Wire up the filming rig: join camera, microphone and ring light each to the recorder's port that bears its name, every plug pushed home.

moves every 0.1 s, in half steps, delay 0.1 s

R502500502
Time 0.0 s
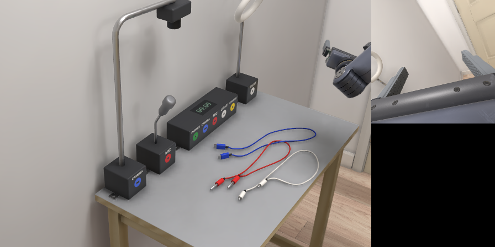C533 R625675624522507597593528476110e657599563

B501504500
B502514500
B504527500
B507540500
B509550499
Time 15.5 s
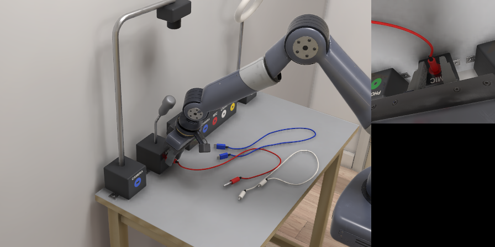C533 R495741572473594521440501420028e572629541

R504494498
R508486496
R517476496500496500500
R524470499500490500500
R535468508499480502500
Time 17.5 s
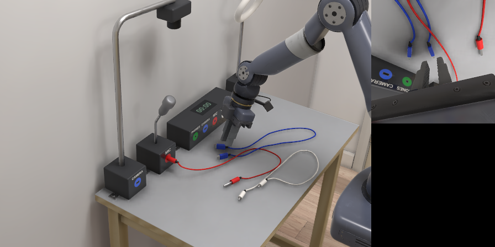C533 R535736588473595489537500407018e595616558

hold
hold
R500498500
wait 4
Re503504497
Re506508492
R500496500e510512490
Re512514489
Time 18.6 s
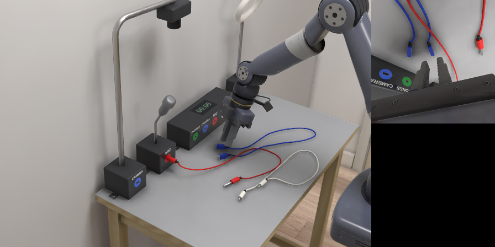C533 R535736588473596489537500407018e596618557

R503498500e515518489
Re517520486
Re517524486
Re517526486
Re517526486
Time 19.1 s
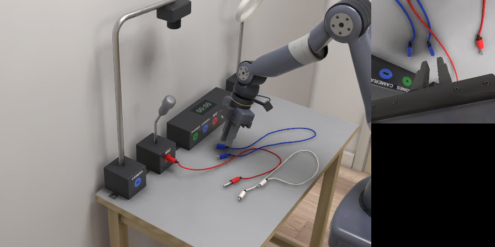C533 R535735588472595489537500407018e601623553

Re517526486
Re516526487
Re513524487
R503500500e510522490
Re508518494
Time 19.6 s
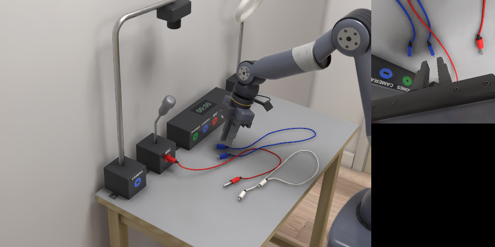C533 R535735588472595489537500407018e605630550

hold
Re503508497
R501500498501500498500
hold
R500500500
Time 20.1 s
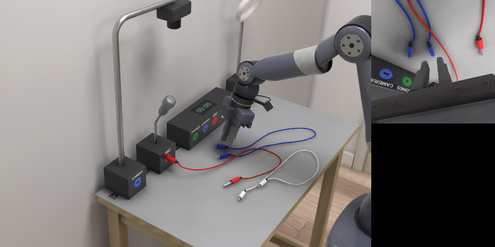C533 R535735588473596489537500407018e606632549

hold
hold
R504508495496506499500
R503518490490512497500
R504526485487518494500
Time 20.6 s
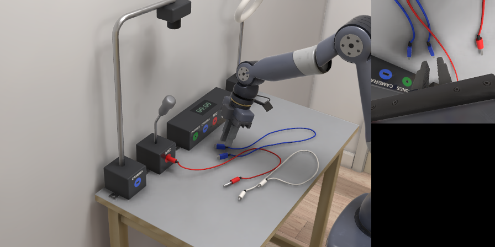C533 R535737587474596488534498406018e605633550

R503530484485520493500
R503530487488516495500
R502524494494508498500
R503516497
R501510498502502501500
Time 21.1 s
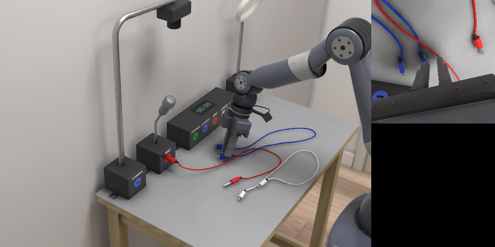C533 R535744584476595482521487403018e601635553

R499508502515500504500
R496510507529500506500
R495510512538500508500
R494512516539500509500
R496516515539500509500
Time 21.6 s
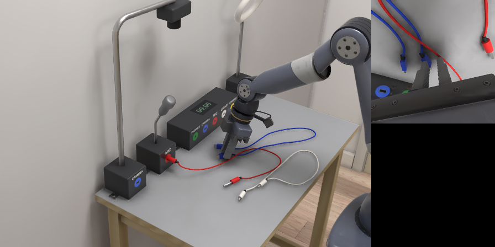C533 R534745586471596504521510403018e604632546

R498518512538500508500
R501514508533500507500
R499506507531500507500
R501502506523500506500
R500504503513500503500
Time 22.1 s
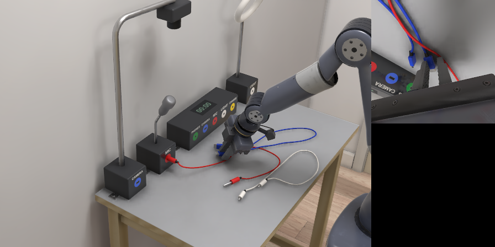C533 R534747588464587533519541411018e603631542

hold
hold
hold
R501504508490498497506
R503502513478494495500
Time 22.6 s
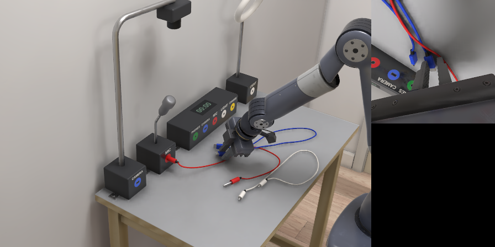C533 R534747588464586535519544412018e603631542

R503504513473492496500
R502506507470490496500
R502506504468492495500
R502506504465494495476
R500506503467496496500
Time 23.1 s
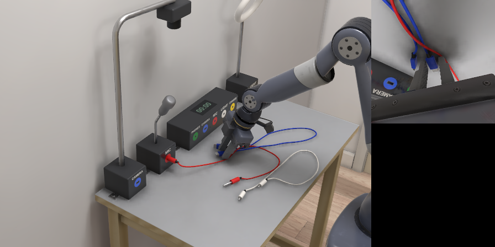C533 R534747590466594509526518405024e603634550

R500508500471498497500
R501504498481498498500
hold
R501504498497500500500
hold
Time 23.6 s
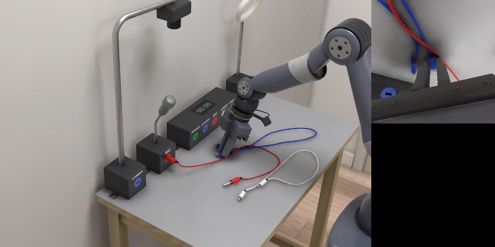C533 R534748591468594491528501404015e601636554

hold
R501500498
R501494498
R498480493498502499500
R492462488501506498500
R481454476501510498500
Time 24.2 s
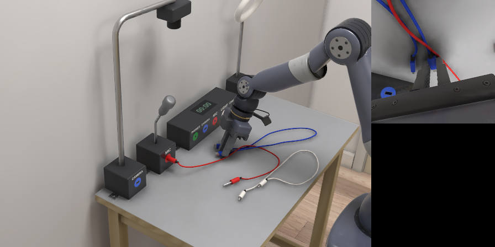C533 R533745590469594491526500403015e603635552

R466452462503518497500
R452456451503526497500
R443464440503530497500
R438470434503532497500
R436476430504534495500
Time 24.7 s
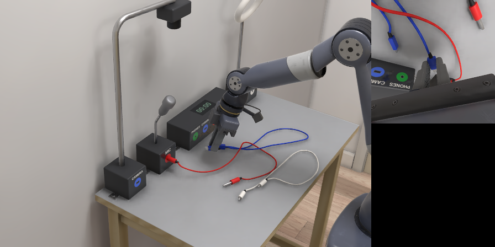C533 R521734578471596500505502400015e601632542

R435482431502534494500
R435488434501536496500
R435494431501536496500
R438500431501534496500
R435508431501534496500
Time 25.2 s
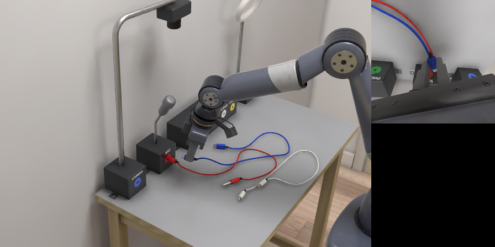C533 R503731559478597511473505404015e589637533

R435514431501536496500
R438518436501534496500
R440522443499530494500
R448524460500524497500
R458522473498518499500
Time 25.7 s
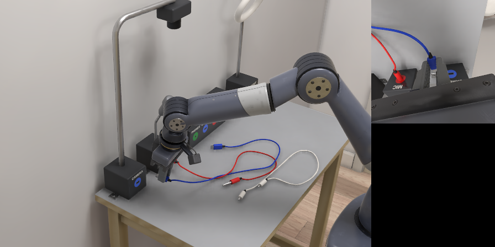C533 R485736541487598517446508416015e572652526

R472514487500510500500
R484508500500504500500
R493502505
hold
hold
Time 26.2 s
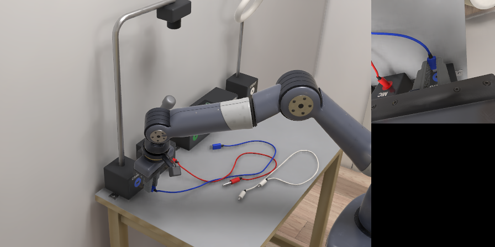C533 R479739540489598518440508420015e567657525

R503498500
hold
hold
R504498501
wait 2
R502498501
R497498503499502502500
R494498508
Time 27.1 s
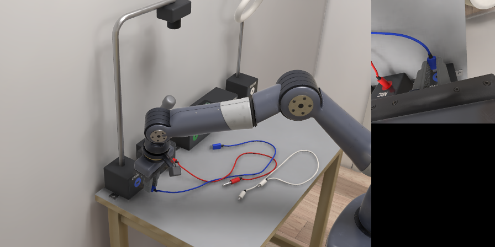C533 R479739540489598518440508420015e567657525

R490500510497500500500
R485500511497500500500
R487500513
R488498511
R488498511500500503500
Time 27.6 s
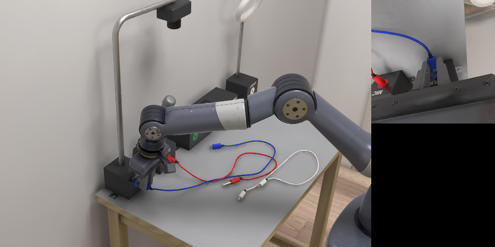C533 R476740543489598516440506420015e564661527

R488498511
R487496513
R484498513502500504500
R484498513
R484498513
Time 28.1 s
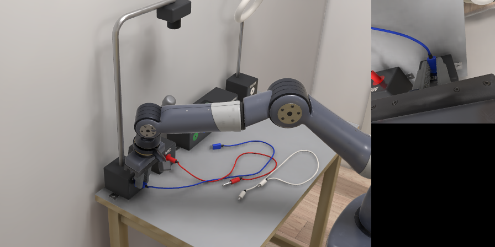C533 R473740544489598516440506420016e562665528

R484498513
hold
R484498513
hold
R485498511
R495496506503502505500
R504496498502502504500
R507496498500500503500
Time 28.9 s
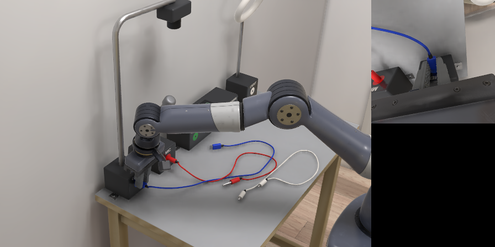C533 R473740544489598516440506421016e563664528

R507496498
hold
hold
R503496500500500500500
hold
hold
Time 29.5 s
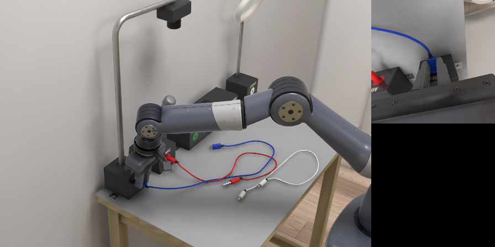C533 R473740544488598516440506420016e563663528

hold
R504496498500500500516
hold
hold
hold
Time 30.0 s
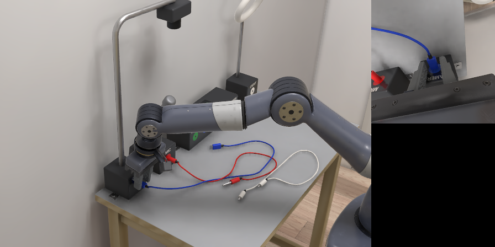C533 R474740544488598516440506420031e563663527

R503496500
R507490498
R513480497
R523468501500496500500
R536462506500490500500
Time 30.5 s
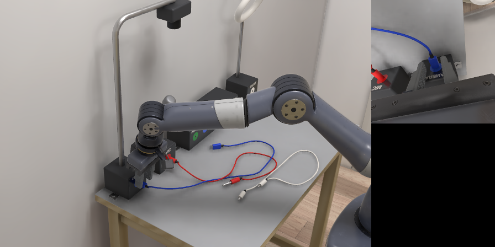C533 R475737543488598516440506420032e564661527

R556460517499486502500
R571464524500480503487
R581470533500476503500
R585476541500474503500
R584480548499472504500
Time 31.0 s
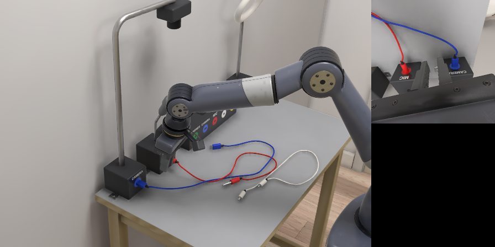C533 R494728551483598513457505410019e584641531

R582484554499470504500
R577492561499470504500
R570498565499468504500
R565502569499468502500
R560508575499468502500
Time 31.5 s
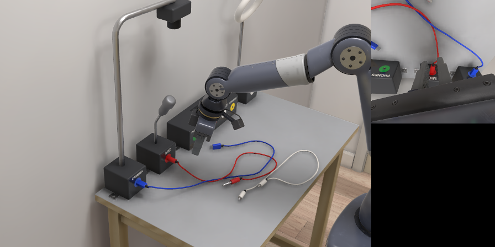C533 R515726568476597506485502401019e600631537

R552514579499470504500
R547520582499470504500
R538524583497470503500
R532528581497472503500
R524528574499474502500
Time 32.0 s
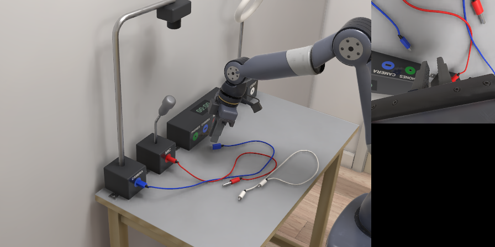C533 R526732590472596496513500401019e603633549

R516522560500480503500
R510516542500486503500
R508508522
R505502509500498500500
R502500501
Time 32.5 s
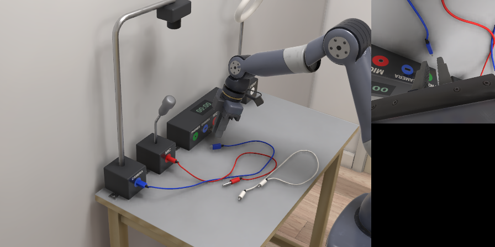C533 R529736600471595492524500403019e601637556

hold
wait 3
R500498500
hold
hold
R504508495496504499500
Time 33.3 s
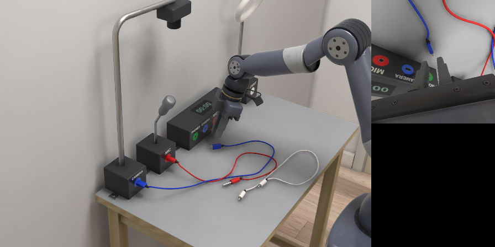C533 R529736600471595493524500403019e601637556

R508518491491510495500
R510526485487514494500
R511530483484516494500
R509528489487512497500
R504520495
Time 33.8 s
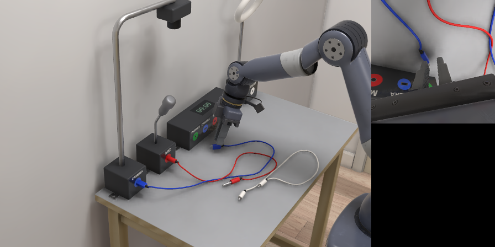C533 R531743597474595485513488402019e599639558

R503512497498502499500
R501510498503500500500
R500506503516500503500
R499508507530500504500
R498510512537500505500
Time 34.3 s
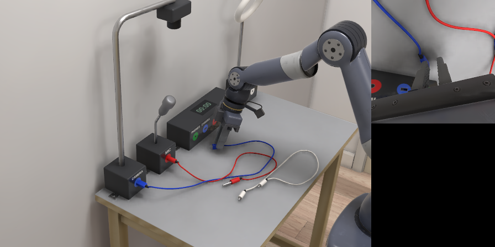C533 R531745597473596492512495401018e598639557

R498512519540500505500
R499516517539500503500
R500516513539500503500
R502514510539500503500
R499504507537500505500
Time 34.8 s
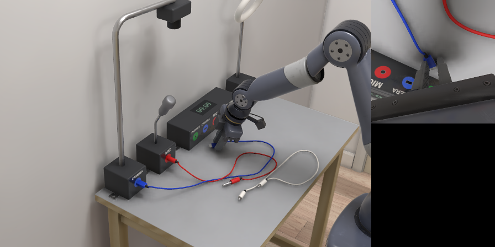C533 R530748601469590530511535407019e599635549

R500498503523500503500
hold
R500502503
hold
hold
R502502504494492501500
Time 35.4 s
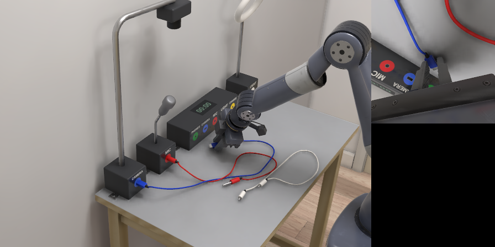C533 R530747601468586539511544411019e598635547

R502502507488482498500
R501500508491480498500
R500500510497480500500
R499498507500486500500
hold
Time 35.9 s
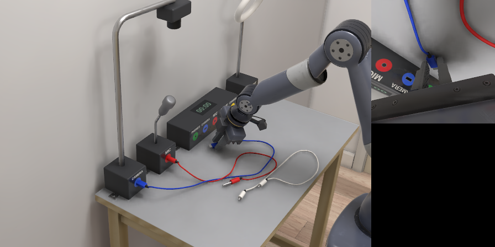C533 R530747603463588529524539411019e600635550

hold
hold
hold
hold
R502502501484498497500
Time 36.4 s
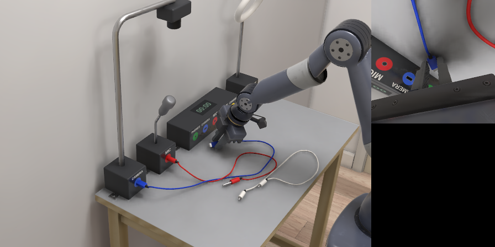C533 R530747603463588529525539412019e600635550

R502506504470496496500
R501506506465494495500
R499504504465494495491
R499504502465496495481
R500504500467498493500
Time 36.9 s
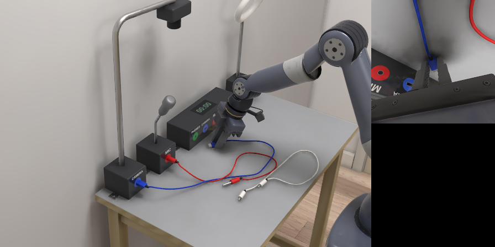C533 R529748604467594502530512405016e598640559

R502504501480500496500
hold
hold
R500494500
R503486500
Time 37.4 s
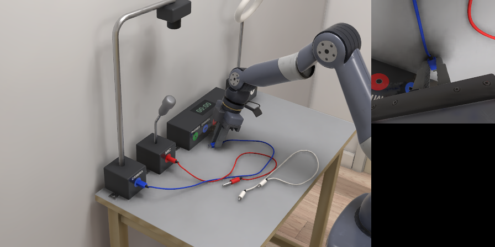C533 R529749604469594490531500405016e597642562

R504472498500508500500
R508466496498516499500
R511468496498530499500
R513472497498542499500
R511480499497552500500
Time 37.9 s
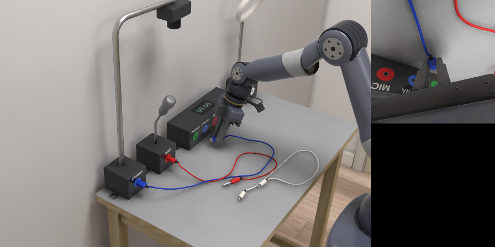C533 R531742603468595494514499401016e601637558

R510488503497558500500
R505496507494560501500
R498498512494562501500
R494500513497554500500
R491500514499546502500
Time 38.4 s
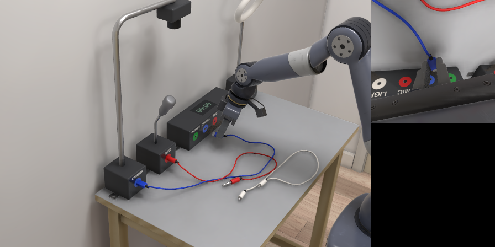C533 R532740605469595508460495408016e602635554

R491500511499534502500
R494500508499522502500
hold
R502500501500502500500
hold
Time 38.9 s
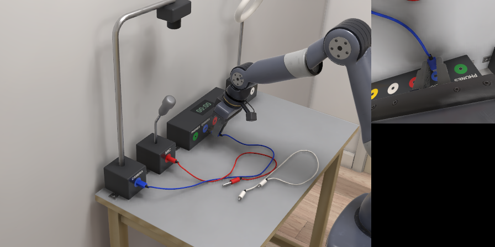C533 R530740607470594514441494419016e601636554

R501498498
R501498498
R497498503
R494498508500502500500
R491498511
R488500511
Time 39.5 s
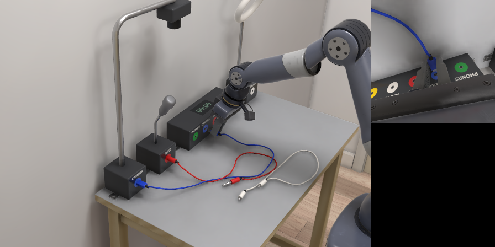C533 R528740609471595515440494420016e600637555

R487500513
R485498511
R488498508
R487498510
R484498513500500503500
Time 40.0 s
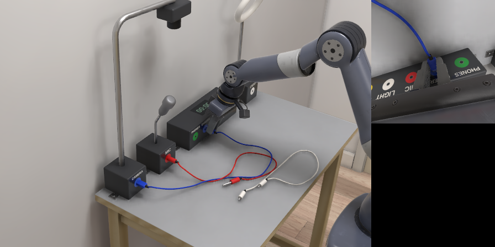C533 R525740611472595514440494420016e597639557

R481498513502500504500
R483500514
R481500513
R480500515505500507500
hold
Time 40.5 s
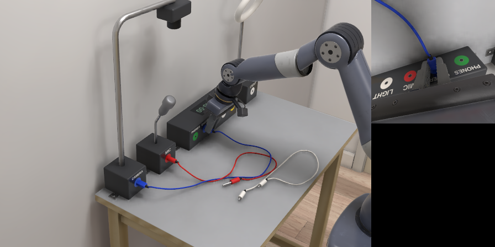C533 R525740612472595513441494420016e596640558

hold
R479500516
R480500515
R491498508503500505500
R504498498503500503500
R505498497502500501500
R505498497
hold
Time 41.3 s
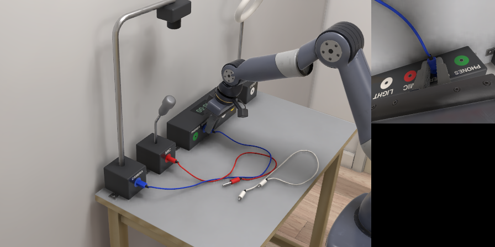C533 R525740612471595514441494420016e597639557

hold
R503498500500500500500 B500500500
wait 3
R503498500500500500515
hold
hold
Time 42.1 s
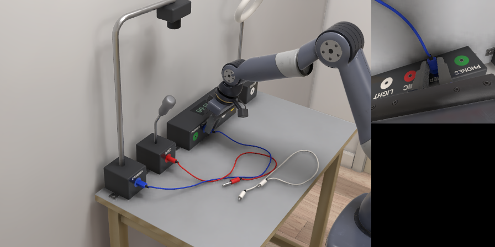C533 R525740612471595514441494420028e597639557

R501498498
R503496497
R505490497
R510482490500498500500
R515472479500490500500
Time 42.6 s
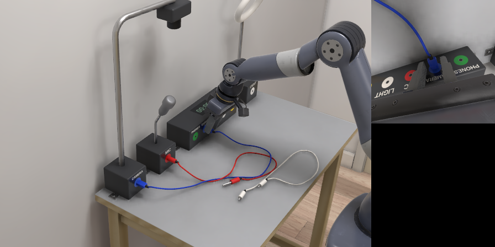C533 R526738611471595514441494420031e598638556

R519466464502478501497
R523468444502466501500
R526474428503454500500
R527484416503446500500
R528492412503442500500
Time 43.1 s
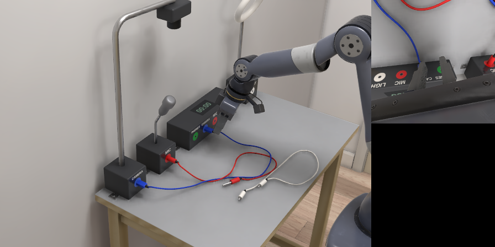C533 R531731595468595505473496404028e607630547

R528498409502442501500
R528504409503440503500
R528512409503440503500
R526518415502444501500
R524520424502450501500
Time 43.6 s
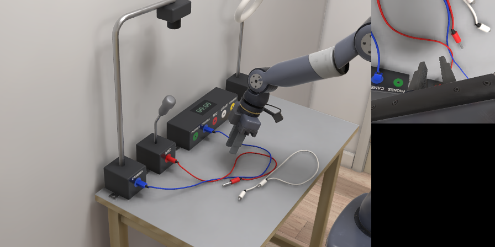C533 R538733572467594491522499402028e613627540

R521518437502458501500
R514512457500470503500
R509508476499482502500
hold
hold
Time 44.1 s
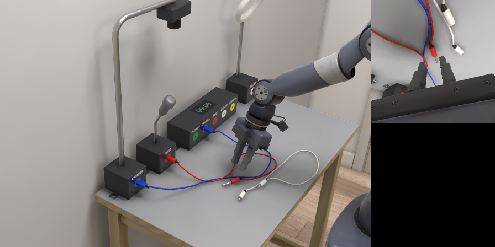C533 R542736560470594483550500413028e615626537

R502498501500500500500
hold
R500502500500500500493
R495510496
R492518494
R489528488
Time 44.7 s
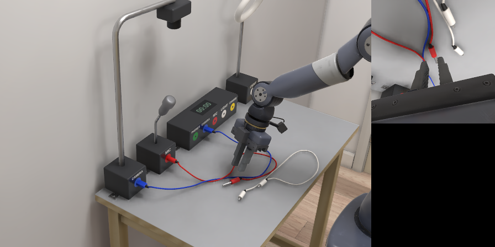C533 R541738559470594483550500413021e613626537

R488534490
R491534492
R495528496
R498522499
R501516498
